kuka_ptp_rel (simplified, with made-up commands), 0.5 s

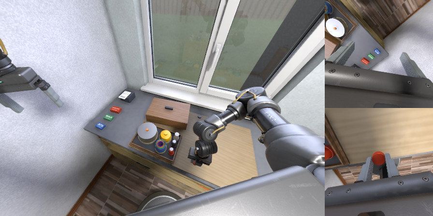R joints 75 36 -122 132 -65 -36 34, 292 -254 96, 0 0 -100, -55 -84 0, 29. L joints 146 37 -130 108 -76 39 150, 469 330 522, 0 0 -100, 0 100 0, 110. Torso joints 840. Base. Camera 128 -18 777, 68 -15 -72, -22 -98 0

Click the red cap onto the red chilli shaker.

R: PTP_REL {A1 4.53, A2 -12.06, A3 5.22, A4 -12.16, A5 -1.59, A6 12.30, A7 1.86}
R: GRIP(0.2)
L: PTP_REL {A1 0.12, A2 0.01, A3 0.06, A4 0.11, A5 -0.05, A6 0.06, A7 0.09}
